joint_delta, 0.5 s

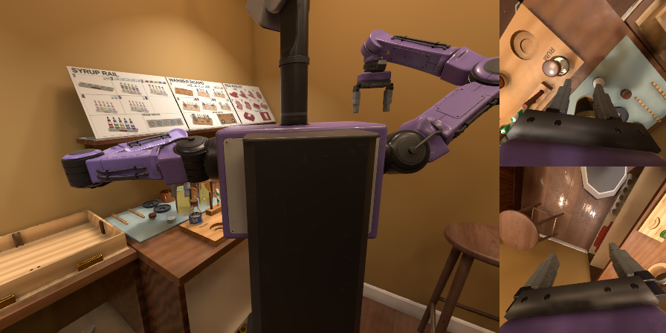R joints 163 59 56 101 13 -152 103, 378 -313 425, 0 0 -100, 0 100 0, 94. L joints 110 99 74 126 -35 -134 77, 322 408 134, -20 0 -98, 3 100 -1, 42. Torso joints 755. Base. Camera -479 62 428, 97 8 -23, 7 -100 -4

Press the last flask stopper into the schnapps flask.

L467426422211452526323500 B500500500
